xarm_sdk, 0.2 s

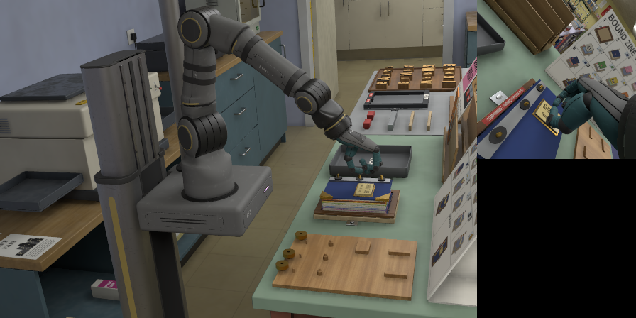R 465 -45 80, 0 0 -100, 100 0 0, 0, tips 14 30 90, 16 45 92, 5 36 63. Base. Camera 635 -1274 588, -34 88 -34, 94 32 -10
arm.set_servo_cartesian([465.0, -45.4, 79.9, -179.9, 0.2, 90.2])
arm.set_gripper_position(0)
arm.move_thumb(14.3, 29.8, 90.3)
arm.move_index(15.7, 44.6, 91.9)
arm.move_middle(5.4, 36.5, 62.5)
base.move(0.0, 0.0, 0.0)

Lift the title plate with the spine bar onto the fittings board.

arm.set_servo_cartesian([465.0, -45.4, 79.8, -179.9, 0.2, 90.2])
arm.set_gripper_position(7)
arm.move_thumb(14.3, 26.8, 90.3)
arm.move_index(14.7, 51.6, 91.9)
arm.move_middle(5.3, 36.6, 62.8)
base.move(0.0, 0.1, 0.0)
